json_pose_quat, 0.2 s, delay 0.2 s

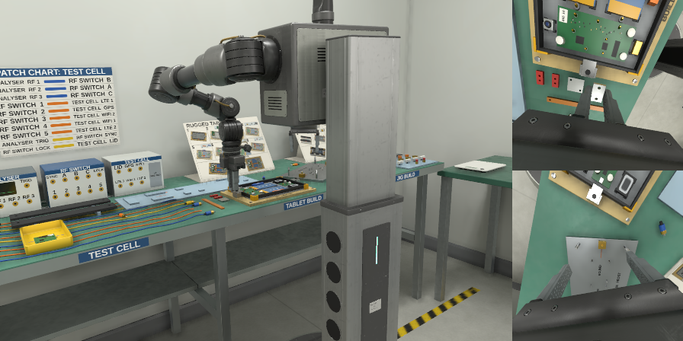R 492 -257 142, 0 0 -100, 72 69 0, 100. L 383 156 63, 0 0 -100, -100 -6 0, 21. Base. Camera -914 798 434, 85 -49 -21, -50 -86 -4
{"right": {"position": [0.492, -0.257, 0.142], "rotation": [0.001, 0.393, 0.920, -0.002], "gripper": 0.100}, "left": {"position": [0.383, 0.156, 0.063], "rotation": [0.001, -0.729, 0.685, -0.002], "gripper": 0.021}, "base": [0.000, 0.000, 0.000]}

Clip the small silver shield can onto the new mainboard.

{"right": {"position": [0.492, -0.258, 0.142]}, "left": {"position": [0.392, 0.084, 0.059], "rotation": [0.001, -0.729, 0.685, 0.001], "gripper": 0.000}}
